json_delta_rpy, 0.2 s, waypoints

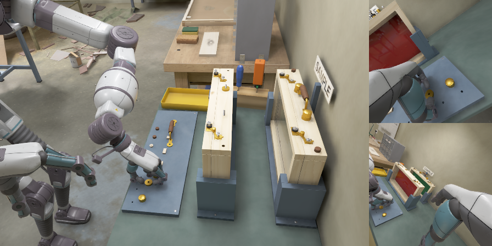R 620 -516 347, 25 15 -96, 84 46 29, 119, tips 21 -14 152, 30 130 154, 6 130 155. L 679 -197 2, 0 0 -100, -100 -1 0, 16, tips 24 -33 133, 26 -84 135, 9 -55 93. Base. Camera 952 -829 783, -16 77 -62, 99 15 -6

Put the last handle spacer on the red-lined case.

{"right": {"position": {"x": 0.1, "y": 0.2, "z": 0.1}, "thumb": {"thumb_x": -0.1, "thumb_y": 0.1, "thumb_z": 0.0}}, "left": {"position": {"x": 0.2, "y": 0.1, "z": 0.3}, "grip": 0.09, "thumb": {"thumb_x": 0.0, "thumb_y": -5.0, "thumb_z": 0.0}, "index": {"index_x": 0.0, "index_y": 5.0, "index_z": 0.0}, "middle": {"middle_x": 0.0, "middle_y": 0.0, "middle_z": 0.1}}, "base": {"forward": 0.1, "left": 0.1, "turn_left": 0.0}}
